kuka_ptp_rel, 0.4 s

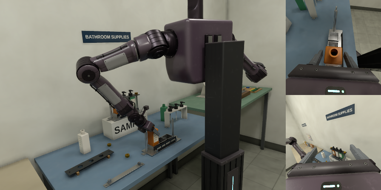R joints -23 43 56 136 -60 33 -103, 396 -237 585, 56 83 -7, 82 -56 -12, 110. L joints 56 66 -122 113 -3 1 -145, 281 125 112, 14 -67 -73, -98 -20 0, 70. Torso joints 919. Base. Camera -617 687 589, 85 -48 -22, -50 -86 -7

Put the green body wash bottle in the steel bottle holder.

R: PTP_REL {A1 -0.82, A2 3.27, A3 -3.51, A4 -1.46, A5 0.01, A6 -3.98, A7 -1.48}
R: GRIP(70.0)
L: PTP_REL {A1 2.77, A2 4.18, A3 0.77, A4 5.23, A5 -3.62, A6 -1.09, A7 0.40}
L: GRIP(59.8)
